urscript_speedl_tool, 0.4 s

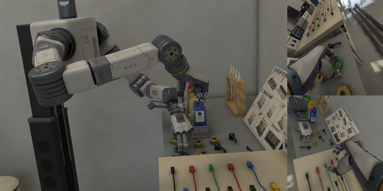R 124 316 1002, 0 100 1, 78 -1 63, 53, tips 15 13 124, 24 81 126, 7 81 125, -10 40 66, -21 39 59. L 100 572 1261, 0 100 0, -22 0 97, 35, tips 15 -21 124, 24 -72 125, 6 -70 125, -10 -41 58, -21 -41 53. Base. Camera 587, -2 26 97, 100 9 0

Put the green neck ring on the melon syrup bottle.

speedl(in_tool([0.000, 0.000, 0.000, 0.00, 0.00, 0.00]), a=5) # right
rq_move(114) # right
set_thumb([0.000, 0.000, 0.000]) # right
set_index([0.000, 0.000, 0.000]) # right
set_middle([0.000, 0.000, 0.000]) # right
set_ring([0.000, 0.000, 0.000]) # right
set_little([0.000, 0.000, 0.000]) # right
speedl(in_tool([-0.004, 0.020, -0.157, 0.00, 0.00, -0.09]), a=5) # left
rq_move(200) # left
set_thumb([0.000, 0.000, 0.000]) # left
set_index([0.000, 0.000, 0.000]) # left
set_middle([0.000, 0.000, 0.000]) # left
set_ring([0.000, -0.002, -0.003]) # left
set_little([0.000, 0.000, 0.000]) # left
set_base([0.000, 0.000, 0.000])
